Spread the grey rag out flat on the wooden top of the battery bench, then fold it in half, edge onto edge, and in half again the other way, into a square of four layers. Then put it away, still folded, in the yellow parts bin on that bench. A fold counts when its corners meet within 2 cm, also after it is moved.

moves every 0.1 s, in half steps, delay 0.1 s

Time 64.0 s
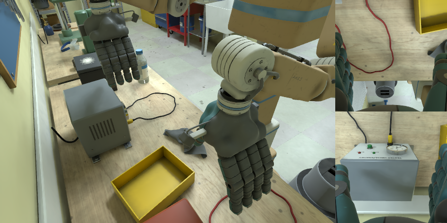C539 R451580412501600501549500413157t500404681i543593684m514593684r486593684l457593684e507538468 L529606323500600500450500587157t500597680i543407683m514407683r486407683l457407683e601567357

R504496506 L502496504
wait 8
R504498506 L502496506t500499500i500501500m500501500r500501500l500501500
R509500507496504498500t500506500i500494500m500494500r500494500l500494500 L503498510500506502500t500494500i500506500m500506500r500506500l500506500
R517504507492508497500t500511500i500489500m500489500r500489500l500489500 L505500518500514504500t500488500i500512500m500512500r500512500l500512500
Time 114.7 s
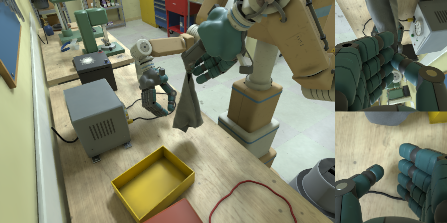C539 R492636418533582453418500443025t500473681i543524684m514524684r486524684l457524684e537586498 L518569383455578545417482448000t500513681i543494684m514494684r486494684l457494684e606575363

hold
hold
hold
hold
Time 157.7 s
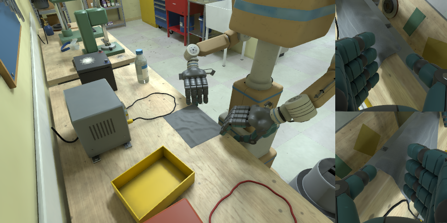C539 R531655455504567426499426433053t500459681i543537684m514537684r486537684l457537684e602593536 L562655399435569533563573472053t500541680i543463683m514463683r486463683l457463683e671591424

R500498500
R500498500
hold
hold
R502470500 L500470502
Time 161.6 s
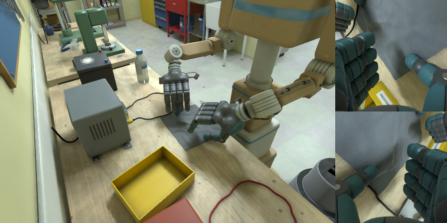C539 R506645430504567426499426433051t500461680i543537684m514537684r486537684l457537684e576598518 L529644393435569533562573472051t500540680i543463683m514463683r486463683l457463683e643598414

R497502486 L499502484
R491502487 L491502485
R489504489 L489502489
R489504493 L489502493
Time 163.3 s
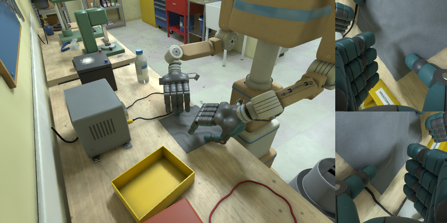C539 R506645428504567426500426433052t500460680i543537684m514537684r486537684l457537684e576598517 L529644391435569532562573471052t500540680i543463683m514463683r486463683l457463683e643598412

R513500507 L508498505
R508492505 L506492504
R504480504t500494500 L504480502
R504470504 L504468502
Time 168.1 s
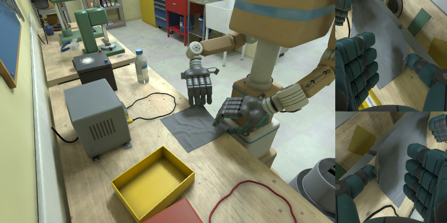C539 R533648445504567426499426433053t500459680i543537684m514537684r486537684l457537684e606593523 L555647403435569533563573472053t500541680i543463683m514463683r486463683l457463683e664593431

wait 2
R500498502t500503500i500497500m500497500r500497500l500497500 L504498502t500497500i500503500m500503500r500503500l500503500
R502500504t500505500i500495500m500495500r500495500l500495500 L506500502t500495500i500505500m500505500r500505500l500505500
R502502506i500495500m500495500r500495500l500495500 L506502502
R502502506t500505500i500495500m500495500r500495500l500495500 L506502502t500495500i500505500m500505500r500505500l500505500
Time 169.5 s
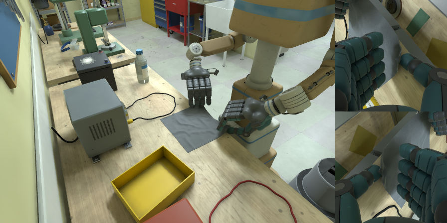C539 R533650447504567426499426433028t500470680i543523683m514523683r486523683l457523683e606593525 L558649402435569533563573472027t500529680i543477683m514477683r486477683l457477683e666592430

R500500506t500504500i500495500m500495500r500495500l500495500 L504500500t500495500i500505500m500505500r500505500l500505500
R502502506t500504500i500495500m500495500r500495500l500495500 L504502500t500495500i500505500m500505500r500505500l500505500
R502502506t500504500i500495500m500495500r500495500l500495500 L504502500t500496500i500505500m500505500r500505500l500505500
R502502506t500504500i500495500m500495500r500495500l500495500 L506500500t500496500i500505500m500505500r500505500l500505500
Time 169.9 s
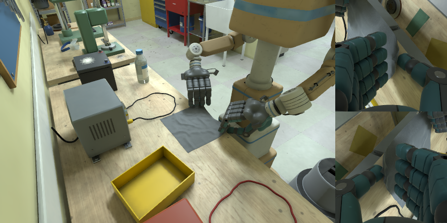C539 R533650448504567426499426433018t500474680i543517683m514517683r486517683l457517683e606593526 L558650402435569533563573472016t500524680i543483683m514483683r486483683l457483683e667592429

Rt500504500i500495500m500495500r500495500l500495500 L506500500t500496500i500505500m500505500r500505500l500505500
R500500504t500504500i500495500m500495500r500495500l500495500 L506500500t500496500i500505500m500505500r500505500l500505500
R500500504t500504500i500495500m500495500r500495500l500495500 Lt500496500i500505500m500505500r500505500l500505500
Rt500504500i500495500m500495500r500495500l500495500 L502500502t500496500i500505500m500505500r500505500l500505500
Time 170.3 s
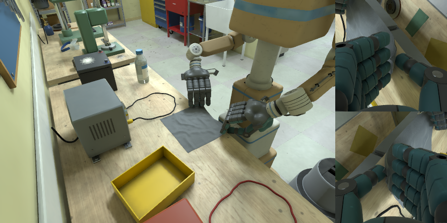C539 R533651448504567426499426433009t500478680i543512683m514512683r486512683l457512683e606593527 L559650402435569533563573472006t500521680i543489683m514489683r486489683l457489683e668592429

Rt500504500i500495500m500495500r500495500l500495500 Lt500496500i500505500m500505500r500505500l500505500
R502496502t500504500i500495500m500495500r500495500l500495500 L500496502t500496500i500505500m500505500r500505500l500505500
R502490502t500504500i500495500m500495500r500495500l500495500 L500488502t500496500i500505500m500505500r500505500l500505500
R500482502t500504500 L500480502t500496500i500503500m500503500r500503500l500503500
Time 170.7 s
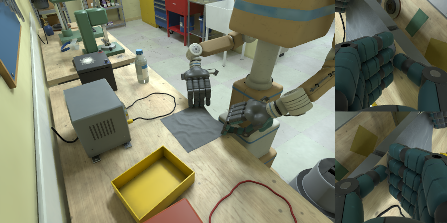C539 R534651448504567426499426433000t500481680i543506683m514506683r486506683l457506683e606593527 L559650402435569533563573472000t500517680i543494683m514494683r486494683l457494683e668592429

R496470498t500504500 L496472498t500495500
R492464495t500504500 L492466497t500498499
R487462489t500501499 L486462495t500495498i500503499m500503499r500503499l500503499
R485466487t500504498i500497499m500497499r500497499l500497499 L481466493t500492496i500505498m500505498r500505498l500505498
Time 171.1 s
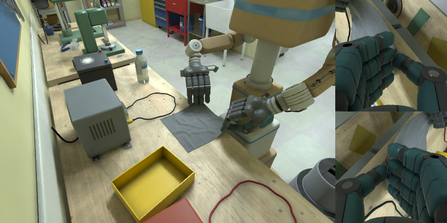C539 R532645447504567426499426433000t500483681i543505684m514505684r486505684l457505684e606593527 L558645401435569532563573472000t500517681i543495684m514495684r486495684l457495684e668592428

R491478493t500507497i500496498m500496498r500496498l500496498 L488478495
Rt500508497i500496498m500496498r500496498
L502496504
hold
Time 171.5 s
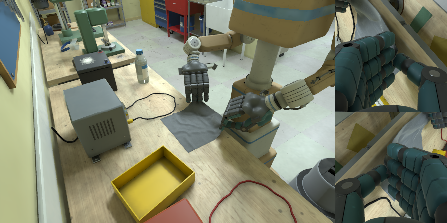C539 R530642446504567426499426433000t500483680i543504684m514504684r486504684l457504684e604594525 L555641400435569533563572472000t500517680i543496684m514496684r486496684l457496684e666593426

hold
hold
hold
hold
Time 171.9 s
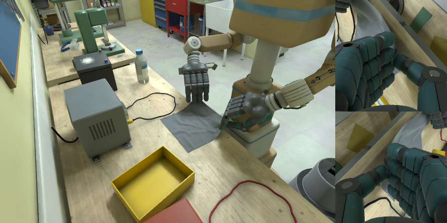C539 R530642446504567426499426433000t500483680i543504684m514504684r486504684l457504684e604594525 L555641400435569533563573472000t500517680i543496684m514496684r486496684l457496684e666593427

hold
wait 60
R494486496505506492500 L494488498503494492500
R483474491512514479500 L485478493507486481500
R469458484519524466500 L471462486512478469500
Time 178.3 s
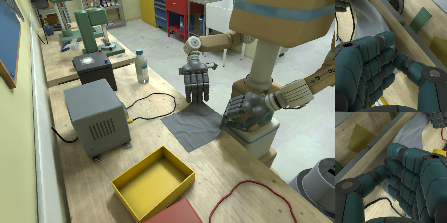C539 R530641446504568427496427432000t500483680i543504684m514504684r486504684l457504684e603594525 L555641400436570532565571473000t500517680i543496684m514496684r486496684l457496684e665593427

R458448479525532456500 L463452483517468457500
R456450475528540450500 L456450479520460452500
R456458475530544450500 L456458479523454454500
R462468477529546454500 L458466479523452458500
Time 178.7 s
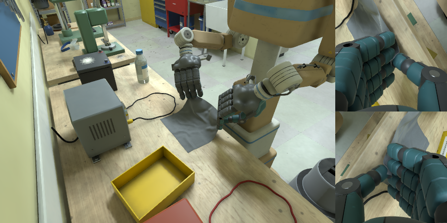C539 R522632441511578438460446426000t500483680i543504684m514504684r486504684l457504683e587597517 L548632397451582529585552498000t500517680i543496684m514496684r486496684l457496684e648597422

R466476479527548458500 L460474479521450462500
R468484480527552460500 L462486479517446465500
R466492479529554462500 L462494481514444467500
R464502479529556466500 L463504483512444469500
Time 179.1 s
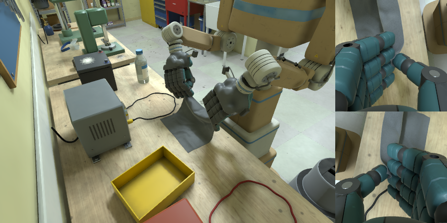C539 R514628437518585450423481439000t500483680i543504683m514504683r486504684l457504683e570597508 L539628392466590527590523538000t500517680i543496684m514496684r486496684l457496684e629597412

R464510479528558468500 L462512481508442469500
R466516479528560472500 L462518481506440469500
R464522479528562476500 L460522481502440472500
R464526477529562480500 L462528481500440474500
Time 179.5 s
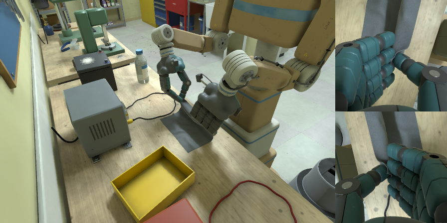C539 R506630432521590461404512477000t500483680i543504683m514504683r486504684l457504683e558594501 L531631387478595522568499573000t500517680i543496684m514496684r486496684l457496684e615595409

R464532479529562482500 L462534479498440476500
R464536477529564486500 L460540479496442478500
R464540477529560492500 L462540481495446482500
R470538480524544496500 L471536484493462488500
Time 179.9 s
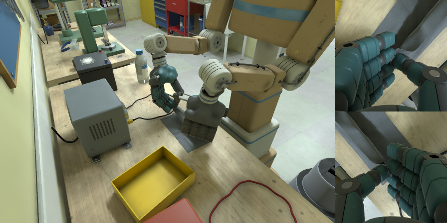C539 R497638427519594473407526527000t500483680i543504683m514504683r486504683l457504683e550590493 L522639383489598514529489595000t500517680i543496684m514496684r486496684l457496684e604591406

R479530486516528501500 L479530488493480492500
R487520491508514505500 L487518493496492498500
R494510494 L494508498
R498504500 L500502500498500502500
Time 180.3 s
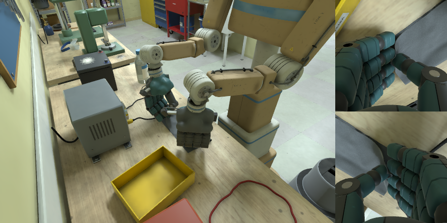C539 R491646423515597483417522551000t500483680i543504683m514504683r486504683l457504683e546586487 L516646379495599509510491599000t500517680i543496684m514496684r486496684l457496684e598588404

hold
L502496502500500500500
hold
hold
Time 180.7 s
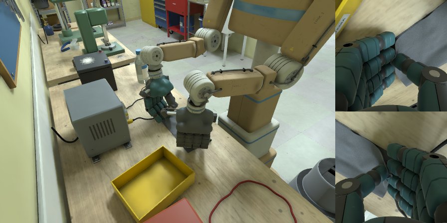C539 R491647423514597482417521551000t500483680i543504683m514504683r486504683l457504683e546586487 L516647379494599509509492599000t500517680i543496684m514496684r486496684l457496684e598588404

hold
R504496502
R504496502502500500500
hold
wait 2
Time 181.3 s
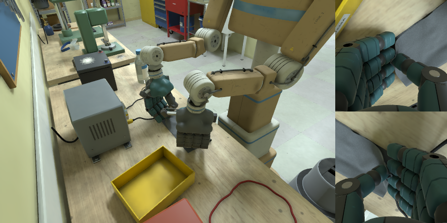C539 R491646423514598483417521551000t500483680i543504683m514504683r486504683l457504683e546586487 L516647379494599509509492599000t500517680i543496684m514496684r486496684l457496684e598588404

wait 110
R500496504t500503498i500502499m500502499r500502499l500502499 L504496500t500498499i500496500m500496500r500496500l500496500
R496496504t500495499i500512500m500512500r500512500l500512500 L504496496t500511500i500484500m500484500r500484500l500484500
R494494504t500489500i500514499m500514499r500514499l500514499 L502496494t500521500i500476500m500476500r500476500l500476500
R490494507t500487501i500520500m500520500r500520500l500520500 L501496488t500523501i500473500m500473500r500473500l500473500
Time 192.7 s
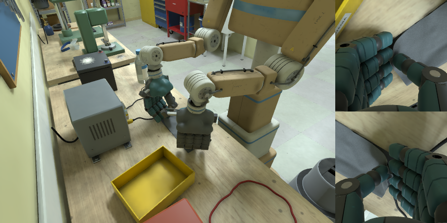C539 R490646423514598483417521551002t500482679i543509683m514509683r486509683l457509683e546586487 L516647378494599509509492599005t500519680i543488684m514488684r486488684l457488684e598588404

R487492509t500490501 L501494484t500517500
R483492509 L502494480i500488500m500488500r500488500l500488500
R483492509 L500494480
R481492510 L502494480
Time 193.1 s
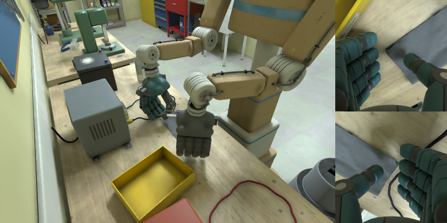C539 R487646425514598483417521551028t500472680i543526683m514526683r486526683l457526683e543585488 L516646375494599509509492599047t500537681i543465684m514465684r486465684l457465684e598588401

R483488509 L503490482
R488474507 L503476492
R495458508 L504458502500498500500
R495444514498500502500 L505448516504492500500
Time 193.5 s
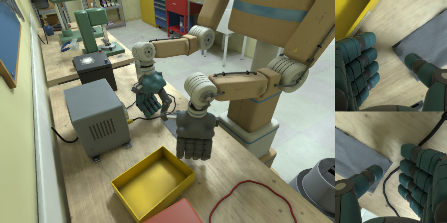C539 R483643426514598483417521551030t500471680i543526683m514526683r486526683l457526683e539584489 L516644371494599509509492599049t500539680i543464684m514464684r486464684l457464684e597587397

R492440529496500506500 L504448530512482501500
R486446551495500510500 L500458552524466500500
R479456572493498515500 L495472569532452502500
R478460580493498517500 L494480577536448501500
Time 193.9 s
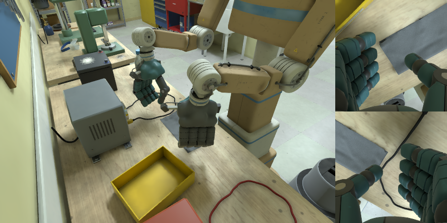C539 R480631434508598480416517551030t500471680i543526683m514526683r486526683l457526683e539586494 L516634379491598519491480598050t500539680i543464684m514464684r486464684l457464684e598587397

R480462578493500517500 L496482575536450501500
R483466567493500513500 L497484562530458502500
R486474553495498510500 L498488548524466502500
R492484529 L498492526514482501500
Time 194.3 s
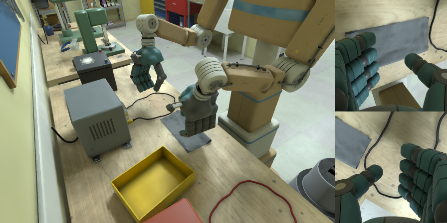C539 R476623449497597475414510549030t500471680i543526683m514526683r486526683l457526683e540589509 L515630394480591536459459581050t500539680i543464684m514464684r486464684l457464684e602590401

R499494508500500502500 L501496508506494502500
hold
R504498498
hold
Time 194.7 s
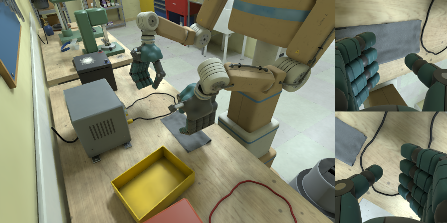C539 R475622451496597474413509549030t500471680i543526683m514526683r486526683l457526683e539590514 L514630396477589539455455577050t500539680i543464684m514464684r486464684l457464684e604591403

hold
L506496502
hold
L504498500
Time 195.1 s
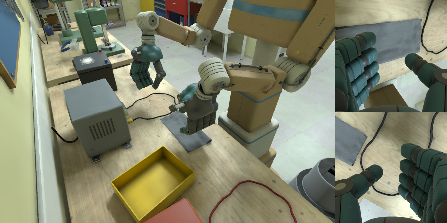C539 R475622451495597474413509549030t500471680i543526683m514526683r486526683l457526683e540590513 L514630396477589539455454577050t500539680i543464684m514464684r486464684l457464684e604591403

hold
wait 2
L502518506
L503540512
L503556516502500500500
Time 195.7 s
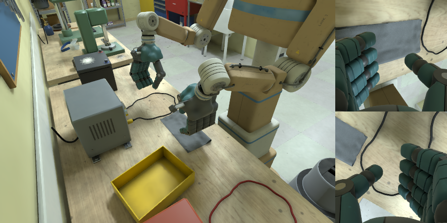C539 R475622451495597474413509549030t500471680i543526683m514526683r486526683l457526683e540590513 L514631396477589539455455577050t500539680i543464684m514464684r486464684l457464684e604591403

L501556516502500502500
L503544510
L502524504
L504512500
